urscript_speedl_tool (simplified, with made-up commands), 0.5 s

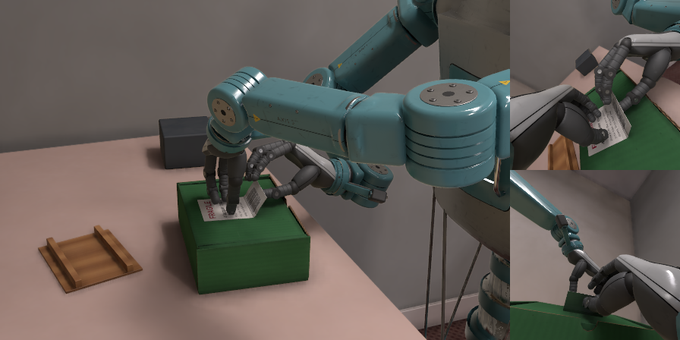R 8 416 921, -78 27 -56, -45 -87 20, 17, tips 15 31 124, 21 62 125, 4 63 125. L -45 436 902, 0 100 0, 39 0 -92, 25, tips 15 -27 125, 21 -67 125, 4 -68 125. Base. Camera 525, 0 39 92, 100 0 0

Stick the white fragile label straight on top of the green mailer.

right: speedl(in_tool([0.010, -0.018, -0.042, 0.00, 0.00, 0.00]), a=5)
right: rq_move(210)
right: set_thumb([0.001, 0.002, -0.001])
right: set_index([0.000, 0.000, 0.000])
right: set_middle([0.000, 0.000, 0.000])
left: speedl(in_tool([0.000, 0.001, 0.003, 0.00, 0.00, 0.00]), a=5)
left: rq_move(182)
left: set_thumb([0.000, 0.003, -0.003])
left: set_index([0.000, 0.000, 0.000])
left: set_middle([-0.002, 0.001, 0.000])
set_base([0.000, 0.000, 0.000])
